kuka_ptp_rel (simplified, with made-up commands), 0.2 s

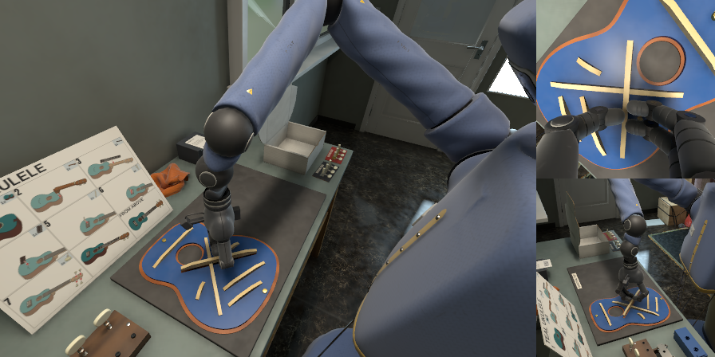R joints 121 -2 -110 114 -54 22 -121, 504 229 39, -7 5 -100, 86 -50 -9, 1, tips 0 -13 159, 15 11 160, -15 11 160. Torso joints 509. Base. Camera 171 483 625, 49 -62 -62, -76 -65 6

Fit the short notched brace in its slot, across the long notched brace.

PTP_REL {A1 -0.18, A2 -0.10, A3 -0.15, A4 0.01, A5 0.06, A6 -0.28, A7 0.02}
GRIP(0.0)
